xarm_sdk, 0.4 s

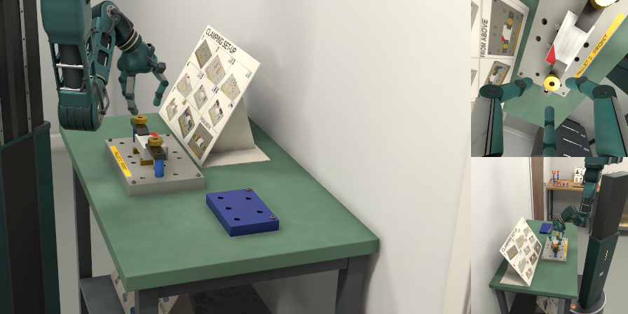R 27 354 149, -1 12 -99, -75 -66 -8, 62, tips 0 -40 152, 34 20 153, -34 20 152. Base. Camera 1056 -1236 787, -40 83 -38, 90 44 3
arm.set_servo_cartesian([26.6, 353.5, 149.5, -175.7, 5.3, -48.0])
arm.set_gripper_position(359)
arm.move_thumb(0.0, -40.1, 152.2)
arm.move_index(33.8, 19.5, 152.6)
arm.move_middle(-34.0, 19.6, 152.3)
base.move(0.0, 0.0, 0.0)

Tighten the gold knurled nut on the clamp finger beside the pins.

arm.set_servo_cartesian([31.1, 358.3, 208.2, -163.9, 17.3, -40.9])
arm.set_gripper_position(403)
arm.move_thumb(0.0, -43.7, 152.2)
arm.move_index(37.2, 21.7, 152.5)
arm.move_middle(-37.4, 21.8, 152.2)
base.move(-0.1, 0.0, 0.0)
